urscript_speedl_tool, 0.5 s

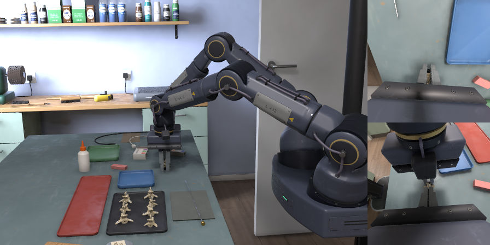R -72 462 1430, 1 70 -71, -100 1 -1, 1. L -72 485 1382, 0 100 5, -100 0 -3, 8. Base. Camera 499, 0 23 97, 100 2 0

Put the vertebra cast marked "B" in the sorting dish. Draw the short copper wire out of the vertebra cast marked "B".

speedl(in_tool([0.000, 0.000, 0.000, 0.00, 0.00, 0.00]), a=5) # right
rq_move(255) # right
speedl(in_tool([0.088, 0.000, -0.007, 0.00, 0.00, 0.00]), a=5) # left
rq_move(254) # left
set_base([0.000, 0.000, 0.000])
